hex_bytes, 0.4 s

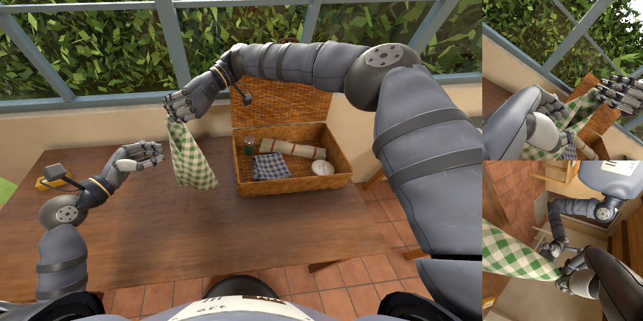R -176 306 396, -90 42 6, -6 0 -100, 0, tips 16 49 124, 23 57 127, 4 45 125, -12 47 122, -28 49 109. L -225 379 322, 90 17 41, 41 0 -91, 24, tips 15 -27 125, 21 -66 126, 4 -66 126, -12 -67 122, -28 -69 109. Base. Head 0 52. Camera 764, 0 79 62, 100 0 0

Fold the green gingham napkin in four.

800800800800800800FFF800800800800800800800800800800800800800800800800800800800800800C0C800800800800800800800800800800800800800800800800800800800800
